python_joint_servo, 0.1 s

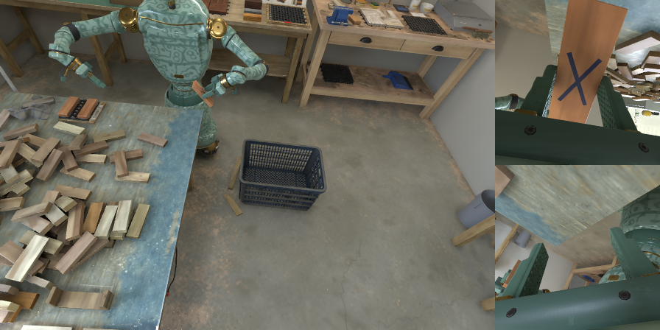R joints 65 74 -44 101 150 -102 95, 477 -323 909, -2 63 -77, -65 -60 -47, 71. L joints 53 56 -27 109 142 -97 158, 486 205 927, -1 -80 -61, 100 -1 -1, 46. Torso joints 201. Base. Camera 1624 371 1788, -62 6 -78, -2 100 10
right.servo_j([1.135, 1.292, -0.761, 1.769, 2.611, -1.781, 1.665])
right.gripper.move(0.071)
left.servo_j([0.933, 0.981, -0.466, 1.894, 2.474, -1.699, 2.763])
left.gripper.move(0.046)
torso.move(0.201)
base.move(0.000, 0.000, 0.000)

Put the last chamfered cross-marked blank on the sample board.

right.servo_j([1.088, 1.237, -0.756, 1.837, 2.676, -1.524, 1.820])
left.servo_j([0.820, 0.832, -0.409, 1.938, 2.409, -1.518, 2.696])
left.gripper.move(0.036)
